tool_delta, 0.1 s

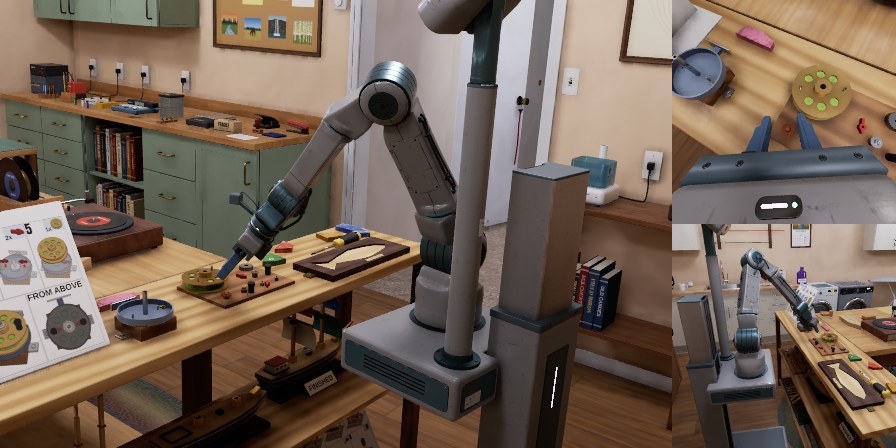R -225 578 1598, -62 78 7, 11 -1 99, 36. Base. Camera 658, 1 28 96, 100 -4 0

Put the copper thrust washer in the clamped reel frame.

R485502518 B500500500
